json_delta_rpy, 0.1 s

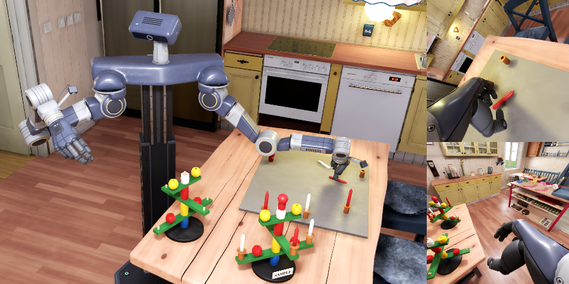R 460 -301 363, 0 58 -82, 100 0 0, 46, tips 15 16 125, 23 77 126, 6 78 126, -10 40 66, -21 39 59. L 278 743 40, -14 -13 -98, 66 -75 0, 14, tips 17 -27 107, 17 -68 108, 6 -44 74, -10 -40 66, -21 -39 59. Base. Camera 1738 -255 1063, -85 24 -46, 25 97 4

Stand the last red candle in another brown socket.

{"left": {"position": {"x": -2.3, "y": 1.0, "z": -1.9}}}
